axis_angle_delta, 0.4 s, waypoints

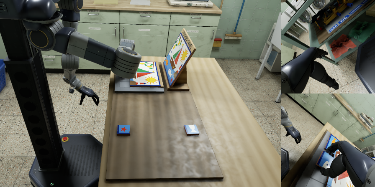R 352 126 874, 0 0 -100, 0 100 0, 50, tips 16 12 124, 24 78 125, 6 77 125, -10 43 56, -22 42 51. L 104 290 506, 0 0 -100, -100 0 0, 96, tips 15 12 123, 21 -106 124, 4 -106 125, -13 -107 122, -28 -104 102. Base. Camera 363 -1002 1541, 7 81 -59, 100 -5 5

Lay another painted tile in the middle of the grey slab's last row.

right position: 0.3 0.0 -1.1; rotation: 0.98 0.01 0.18 0.4; gripper: 5.2; thumb: 0.0 -0.2 0.0; index: 0.0 0.2 0.0; middle: 0.0 0.2 0.0; ring: 0.0 0.0 0.0; little: 0.0 0.0 0.0
base: 0.0 0.0 0.0
